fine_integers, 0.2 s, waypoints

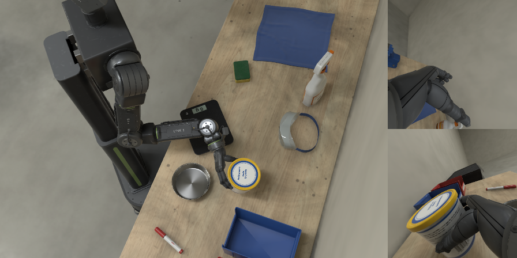R 294 -516 122, 57 -70 -42, -78 -63 0, 81, tips 12 -7 104, 17 98 98, 2 97 101, -12 93 100, -23 91 84. L 506 84 536, 48 -88 -1, -86 -47 18, 81, tips 13 10 103, 18 -89 104, 3 -89 105, -11 -90 102, -24 -88 86. Camera 76 -979 1569, 9 43 -90, 91 -40 -10
29397,-51578,12211,20923,-9922,13348,8060,1193,-732,10366,1651,9790,9837,237,9659,10079,-1162,9339,9967,-2350,9062,8391,50586,8356,53605,16092,-7718,14338,8060,1263,1029,10332,1775,-8898,10427,332,-8947,10526,-1057,-9014,10208,-2365,-8785,8576

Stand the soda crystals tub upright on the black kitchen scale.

30033,-48942,13187,22242,-7953,14502,7731,1398,2176,10566,1682,8767,10219,362,8580,10270,-1098,8694,10159,-2371,9160,8301,50512,8400,53629,16084,-7716,14354,8060,1263,1029,10332,1775,-8898,10427,332,-8947,10526,-1057,-9014,10208,-2365,-8785,8576
